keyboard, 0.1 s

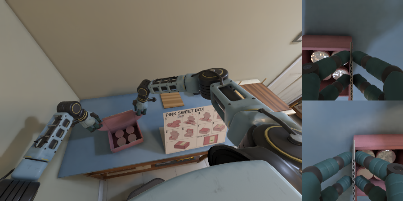R -78 623 415, -22 98 -2, 33 6 -94, 0, tips 18 -6 131, 19 9 131, -19 10 129, -19 -8 129. L -318 622 318, 16 98 14, -41 -6 91, 0, tips 19 6 132, 19 -10 132, -19 -9 132, -19 6 132. Base. Head -26 50. Camera 796, 0 77 64, 100 0 0

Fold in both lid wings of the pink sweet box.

R> d1 f1 s5 e6 j1 thumb 0 2 -1 index 0 -3 -2 middle 0 -2 -1 ring 0 2 -2 L> d3 f1 s4 q6 thumb 0 -3 -2 index 0 5 -4 middle 0 5 -4 ring 0 -5 -4
